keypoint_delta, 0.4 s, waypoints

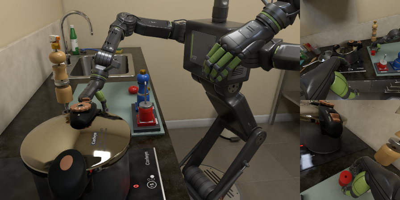R -194 424 718, 24 94 -25, -73 1 -68, 35, tips 15 12 125, 15 81 125, 6 43 74, -10 40 66, -22 39 60. L 181 188 560, -17 92 34, 89 0 45, 70, tips 15 -4 124, 21 -89 125, 4 -89 125, -13 -90 122, -27 -92 108. Base. Camera 487, 0 44 90, 100 0 0

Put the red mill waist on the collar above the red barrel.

R506522494502499503496499497t500500500i500500500m500500500r500500499l500500500 L500500500503500502495500498t500500500i500500500m500500500r500500500l500500500 B500500500
